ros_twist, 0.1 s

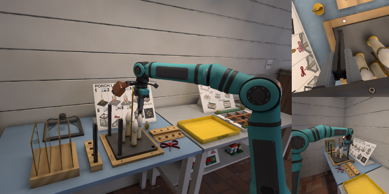R 768 111 183, 0 0 -100, -96 27 0, 16. Base. Camera 78 728 555, 69 -65 -31, -67 -74 7

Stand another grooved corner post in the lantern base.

twist: {linear: {x: 0.000, y: 0.000, z: 0.000}, angular: {x: 0.00, y: 0.00, z: 0.00}}
gripper: {position: 0.000}
cmd_vel: {linear: {x: 0.000, y: 0.000}, angular: {z: 0.00}}
